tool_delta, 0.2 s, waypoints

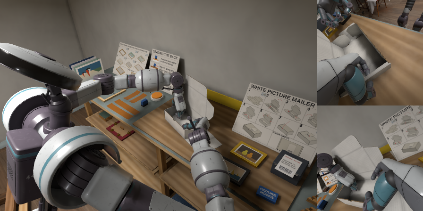R 112 819 990, -48 48 74, 86 7 51, 27, tips 24 24 135, 25 89 136, 8 54 93. L 39 917 1224, -17 91 38, -39 -42 82, 4, tips 26 -39 132, 30 -72 132, 9 -55 79. Base. Camera 938, -5 57 82, 100 9 0

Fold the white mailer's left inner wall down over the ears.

R493494500491484508494t500505498i500497499m500500500 L501497507499500501496t500481492i501512493m500500501 B500500500
